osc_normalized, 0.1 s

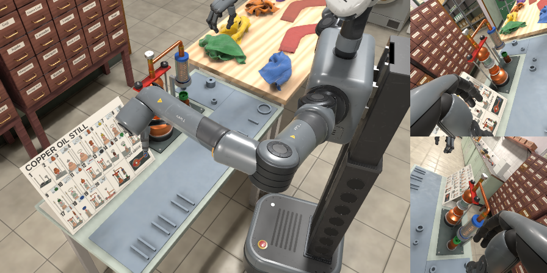R 491 -242 1162, 1 1 -100, 77 64 1, 35, tips 17 21 123, 26 72 124, 6 73 124, -13 40 66. L 556 345 1118, 0 0 -100, -58 81 0, 56, tips 17 -11 124, 27 -83 125, 6 -83 125, -13 -40 67. Base. Camera 141 992 1956, 22 -63 -74, -95 -32 0

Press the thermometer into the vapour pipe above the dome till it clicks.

[-0.122, -0.057, -0.044, -0.007, 0.000, 0.063, 0.26, 0.000, 0.000, 0.000, 0.000, 0.000, 0.000, 0.000, 0.000, 0.000, 0.000, 0.000, 0.000, 0.000, 0.000, 0.000, 0.000, 0.000, 0.000, -0.16, 0.000, 0.000, 0.000, 0.000, 0.000, 0.000, 0.000, 0.000, 0.000, 0.000, 0.000, 0.000, 0.000, 0.000, 0.000]
